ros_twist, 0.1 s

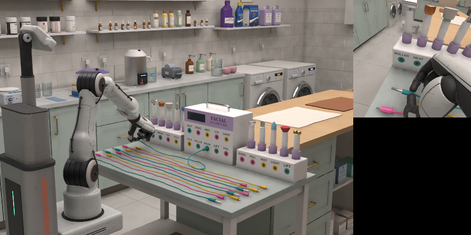R 645 340 39, 5 43 -90, 99 -12 0, 0, tips 24 51 155, 26 78 156, 9 63 90, -14 58 81, -31 59 73. Base. Camera -1011 -1597 746, 69 69 -22, 70 -71 0

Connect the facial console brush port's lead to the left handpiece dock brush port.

twist: {linear: {x: 0.000, y: -0.024, z: 0.013}, angular: {x: 0.02, y: 0.00, z: -0.60}}
gripper: {position: 0.000}
thumb: {thumb_x: 0.000, thumb_y: 0.000, thumb_z: 0.000}
index: {index_x: 0.000, index_y: 0.000, index_z: 0.000}
middle: {middle_x: 0.000, middle_y: 0.009, middle_z: -0.015}
ring: {ring_x: 0.003, ring_y: 0.016, ring_z: -0.017}
little: {little_x: -0.006, little_y: 0.010, little_z: -0.004}
cmd_vel: {linear: {x: 0.000, y: 0.000}, angular: {z: 0.00}}
